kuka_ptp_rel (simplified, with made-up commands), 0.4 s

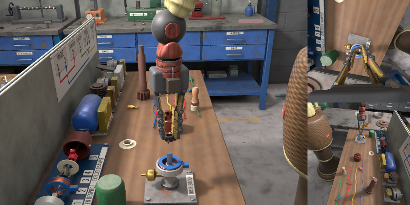R joints -28 23 39 92 -2 25 -94, 499 244 971, 1 -1 -100, -84 -55 -1, 24. Torso joints 401. Camera 278 955 1391, 32 -85 -41, -94 -33 -3

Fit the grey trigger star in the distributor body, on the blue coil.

PTP_REL {A1 -1.74, A2 1.55, A3 0.30, A4 -1.08, A5 0.13, A6 -0.71, A7 -3.42}
GRIP(12.9)
